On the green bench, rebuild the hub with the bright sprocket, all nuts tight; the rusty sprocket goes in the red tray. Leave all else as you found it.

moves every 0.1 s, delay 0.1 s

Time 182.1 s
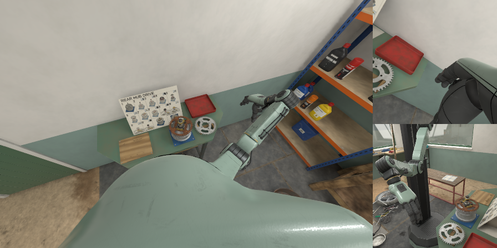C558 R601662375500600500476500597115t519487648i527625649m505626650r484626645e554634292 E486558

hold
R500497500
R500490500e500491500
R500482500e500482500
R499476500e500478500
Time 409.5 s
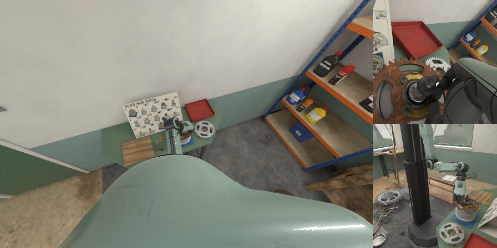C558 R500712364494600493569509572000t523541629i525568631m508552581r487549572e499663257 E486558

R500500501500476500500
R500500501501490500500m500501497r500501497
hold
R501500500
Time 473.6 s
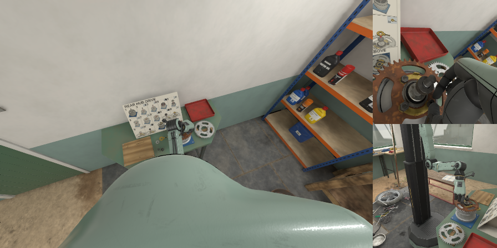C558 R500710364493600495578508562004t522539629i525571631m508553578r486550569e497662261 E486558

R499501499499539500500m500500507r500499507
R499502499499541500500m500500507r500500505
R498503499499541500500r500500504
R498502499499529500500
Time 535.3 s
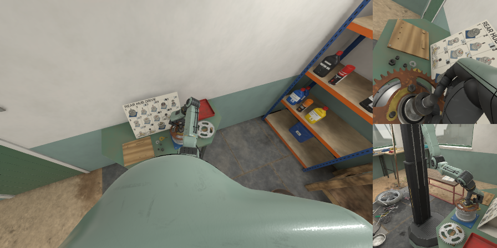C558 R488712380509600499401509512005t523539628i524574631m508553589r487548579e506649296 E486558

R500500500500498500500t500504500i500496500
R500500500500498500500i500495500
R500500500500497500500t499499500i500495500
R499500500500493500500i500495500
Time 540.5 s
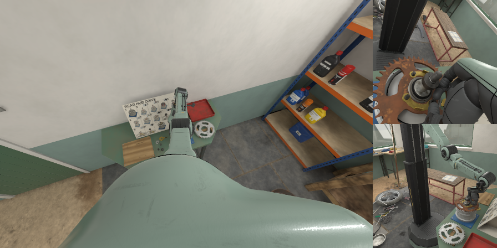C558 R487711379504600507454508412001t523540629i525568630m508553577r487550569e498627322 E486558

R499497501500522500500
R501498501500536500500t500498500i500504501m500499502r500499502
R502499501501542500500t499498500i499505500m500499506r500498505
R502501502501544500500t499499500m500499508r500499507
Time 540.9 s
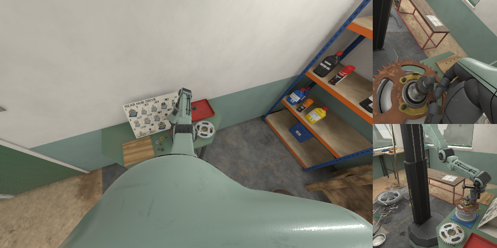C558 R487710379507600505420509441004t523539629i525571631m508552580r487549572e502636314 E486558

R501502502500544500500m500500507r500499507
R501503501500544500500m500500506
R501504501501542501500r500500503
R501502500501527501500
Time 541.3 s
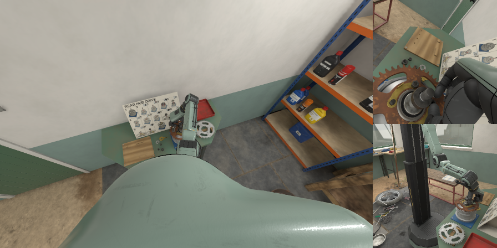C558 R488711380509600500400509502005t522539629i524574630m508552588r487548579e506647299 E486558

hold
R500501501500502500500
hold
hold
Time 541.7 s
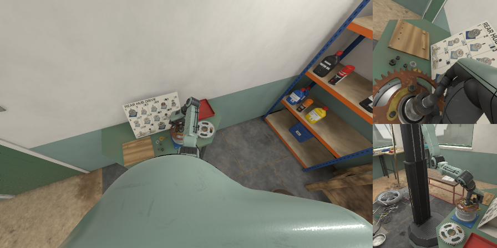C558 R488712380508600499401509511005t522539629i524574630m508552589r487549580e506649297 E486558

Rt500502499i500499500
R500499499501499500500t500505499i500495500
R500500499501498500500
R500500500500497500500t500499500i500495500
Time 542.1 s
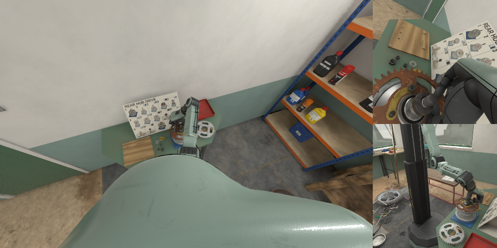C558 R488711380509600500401509510001t522541629i524570631m508552589r487549580e506649297 E486558

R499500500499493500500i500495500
R499500500500486500500t500500499i500499499
R499500499500473500500t501505498i501497498m500500498r500500498
R499500499500462500500t501509496i501495496m500500496r500500496
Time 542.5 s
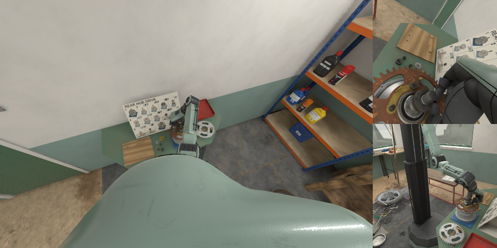C558 R488712380508600502401509486001t522540629i525568630m508552589r487549579e506645303 E486558

R499500499500457500500t501510496i501493497
R498500498500457500500t501510496m500500496r500500497
R499499498499458499500m500500496r500500497
R499500498499458499500i502492496m500500496r500500497
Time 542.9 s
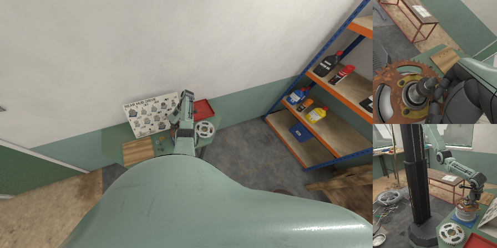C558 R487711379506600507430509429001t522540629i525568631m508552583r487549574e501633317 E486558

R499500499500467500500m500500496r500501497
R499500499500484500500t501510495m500500496r500501497
hold
Rm500501497r500501497
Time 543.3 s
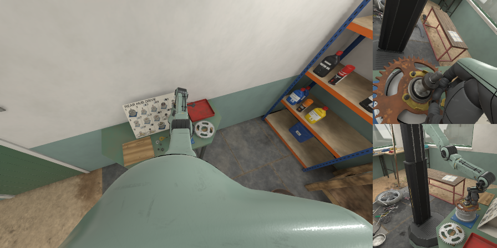C558 R487711379503600508454509411001t522540629i526567631m508552578r487550571e498627322 E486558

hold
R499499500t500505498i500496498m500500499r500500499
R499498500t500501500i500499500m500499502r500499502
R499497500500510500500t500499500i500501500m500499502
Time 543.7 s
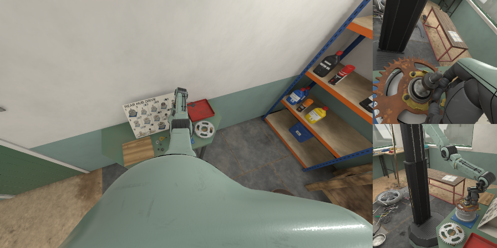C558 R487711379503600508454508412001t522540630i525567631m508553577r487550569e498628321 E486558

R500497501500527500500
R501498502500539500500t500498500i500505500m500500503r500500502
R501499502500543500500i499505500m500500506r500499505
R502501501500543500500t500500499i499504500m500500507r500499506
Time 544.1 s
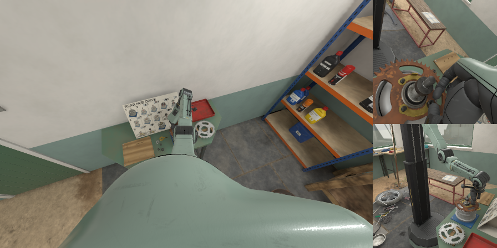C558 R487710380507600505416509446004t522539629i525571630m508552581r487549573e503636313 E486558

R502503501500543500500i499502500m499500507r500499506
R501503501501544500500m499500505r500500504
R501503501501538501500
R501502500501522501500m500501502
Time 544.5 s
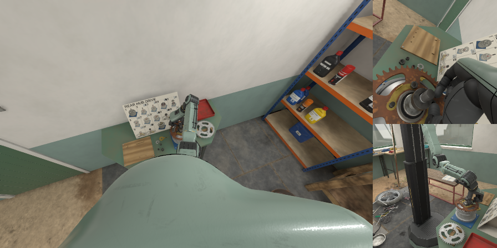C558 R488711380509600499401509505005t522539628i524573631m508552588r487548579e506648298 E486558

hold
hold
hold
hold
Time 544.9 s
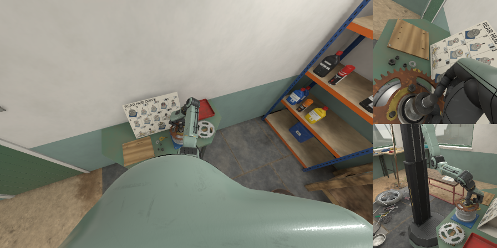C558 R488711380508600499401508512005t522539628i524574631m508553589r487548579e506649296 E486558

R500500499500499500500i500499500
Rt500504500i500496500
R500500500500498500500t500505500i500495500
R499500501500497500500i500495500
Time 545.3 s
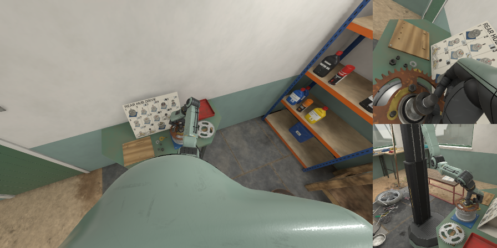C558 R488712380508600500401508510001t522541629i524570631m508553589r487548579e506649297 E486558

R499500501500493500500t500499500i501495500
R499500500500486500500t500500499i500499499
R498500499500473500500t500504498i500497498m500500499r500500499
R499500499500462500500t501508496i501495496m500500496r500500496
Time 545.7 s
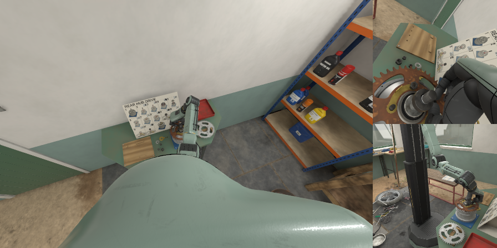C558 R488712380508600502401508486001t522540629i525568630m508553589r487548579e506645303 E486558

R499500499500457500500t501511495i501493496
R498500498499457499500t501510495m500500496r500500496
R498499498499458499500m500500496r500500497
R499499498500458500500m500500496r500500497
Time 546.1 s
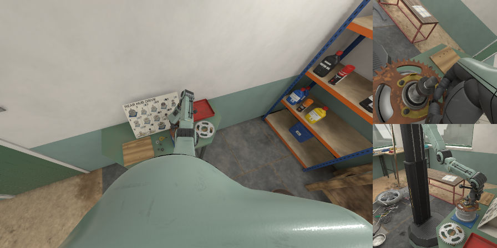C558 R487712379506600506430509429001t522541629i525568630m508553584r487549574e501632317 E486558

R499499498500467500500m500500496r500501497
R499499499499484499500
Rt501511495m500500496r500501497
R499500499500500500500
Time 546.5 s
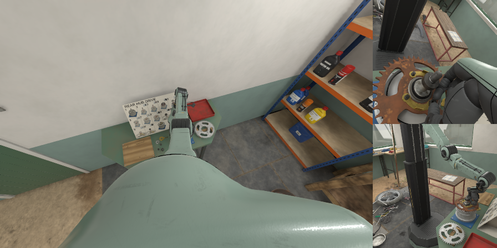C558 R487711379504600507454508412001t523541629i525568630m508553579r487550571e498627322 E486558

Rm500500497r500501497
Rm500501498
R499499499t501505497i501496498m500501499r500501500
R499498499t500500499i500499500m500500501r500499502
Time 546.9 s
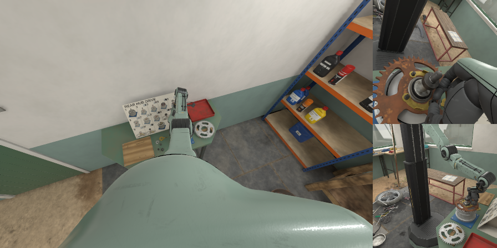C558 R487711379503600508454508412001t523541629i525568630m508554576r487551568e498627322 E486558

R499497500500510500500t500499500i500501500
R499496501500527500500r500499501
R501498501500538499500t500497500i500505500m500499504r500499503
R502500501500542500500t499498500i499505500m500500507r500499506
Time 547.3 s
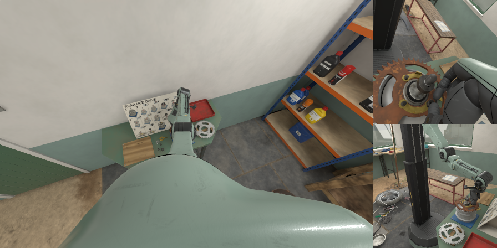C558 R487710379507600506427509432003t523539629i525570630m508553578r487549570e501633317 E486558

R502501502500544501500t499500499m500500507r500499507
R501502502501544500500t500501500m500500507r500500506
R501504501501544500500m500499504r500500504
R501504500501539501500m500500503
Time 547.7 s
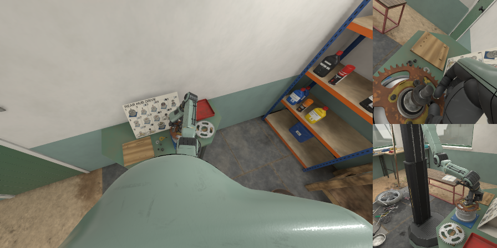C558 R488711380509600501401509492005t522539629i524574630m508552587r487548578e505646301 E486558

R501502500500522501500m500500502
hold
hold
hold
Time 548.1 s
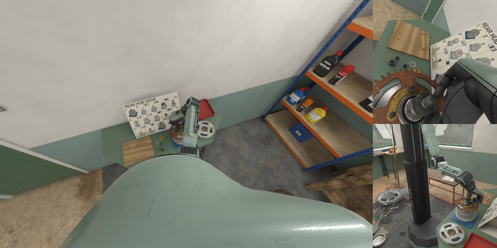C558 R488711380508600499401508512005t522539629i524574630m508552589r487548579e506649297 E486558

hold
hold
R500499499501499499500t500504499i501496500
R500500500500498499500t500505499
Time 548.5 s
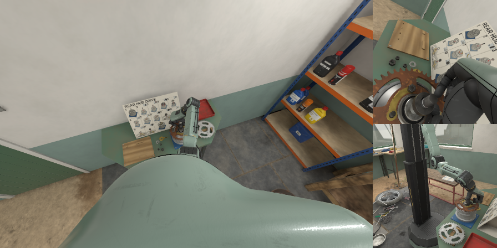C558 R488711380509600500401509511003t523540629i524573630m508552589r487548579e506649297 E486558

R500500501500497500500t500504500i501495500
R499500501500492501500t500499500i500495500
R498500499500485500500i500495500
R498500499500473500500t500502498i500499499
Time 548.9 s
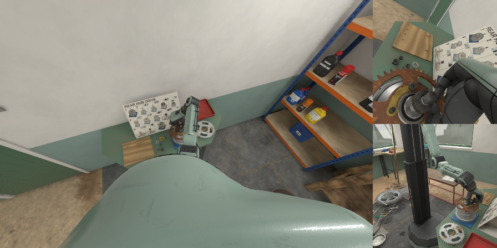C558 R487711380508600501400508498001t522540629i524567631m508552589r487548579e505647300 E486558

R499500499500462500500t501507496i501497497m500500497r500500498
R499500499500458500500t501511495i501495496m500500496r500500496
R499500498499458499500i501494496
R499499498499458499500t501511496i501493497m500500496r500500496
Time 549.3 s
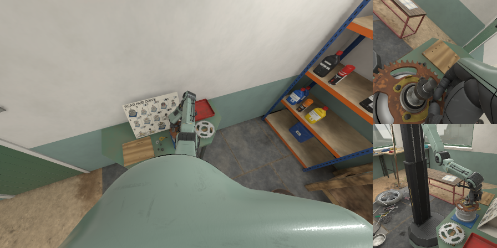C558 R487711379507600506419509441001t522541629i525568630m508552586r487548576e502636314 E486558

R498499497500458500500m500500496r500500497
R498499498500467500500m500500496r500500497
R499500499499484499500m500500496r500501497
R499500499
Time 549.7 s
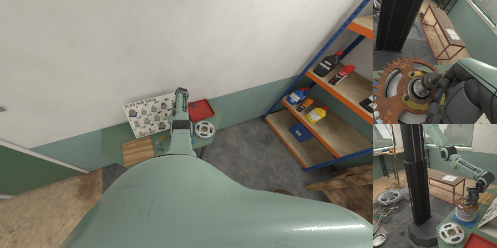C558 R487711379503600508454508412000t523541629i524568631m508552581r487549572e498627322 E486558

Rm500500496r500501497
R499500499500501500500
Ri502493496m500501498r500501498
hold
